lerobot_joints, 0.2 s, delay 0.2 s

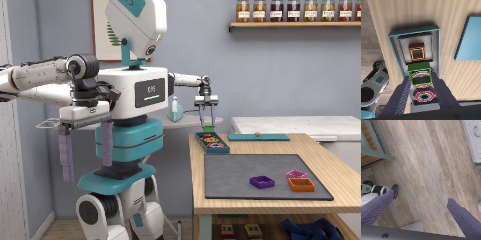R joints 36 108 -23 104 108 -100 7, 307 -522 1096, 0 0 -100, 0 -100 0, 128. L joints 88 133 -97 77 -61 91 -109, 78 646 951, 29 -37 -88, 78 62 0, 49. Torso joints 390. Base. Camera 975 -1213 1418, -49 85 -21, 87 50 -1
{"right_j1.pos": 35.9, "right_j2.pos": 108.1, "right_j3.pos": -23.0, "right_j4.pos": 104.2, "right_j5.pos": 107.9, "right_j6.pos": -99.7, "right_j7.pos": 6.7, "right_grip.pos": 100, "left_j1.pos": 88.4, "left_j2.pos": 132.7, "left_j3.pos": -96.7, "left_j4.pos": 76.8, "left_j5.pos": -60.8, "left_j6.pos": 91.5, "left_j7.pos": -109.2, "left_grip.pos": 39, "t1.pos": 390.3, "forward.pos": 0.0, "left.pos": 0.0, "turn_left.pos": 0.0}

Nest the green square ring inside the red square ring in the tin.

{"right_j1.pos": 35.9, "right_j2.pos": 108.1, "right_j3.pos": -23.0, "right_j4.pos": 104.2, "right_j5.pos": 107.9, "right_j6.pos": -99.8, "right_j7.pos": 6.8, "right_grip.pos": 100, "left_j1.pos": 90.4, "left_j2.pos": 130.2, "left_j3.pos": -100.0, "left_j4.pos": 68.8, "left_j5.pos": -62.2, "left_j6.pos": 92.3, "left_j7.pos": -115.5, "left_grip.pos": 35, "t1.pos": 390.4, "forward.pos": -0.2, "left.pos": 0.0, "turn_left.pos": 0.0}
